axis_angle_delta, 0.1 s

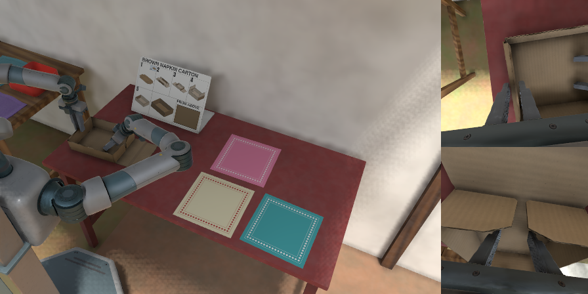R 581 -24 820, 1 65 -76, -100 1 0, 56. L 583 139 869, 0 0 -100, -1 -100 0, 20. Base. Camera -519 -985 2158, 67 23 -70, 35 -94 2

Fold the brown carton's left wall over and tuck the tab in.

right position: 0.0 -0.1 -1.1; rotation: -0.99 0.12 0.11 0.9; gripper: 5.7
left position: 0.1 0.2 1.0; rotation: -0.99 -0.01 0.15 0.3
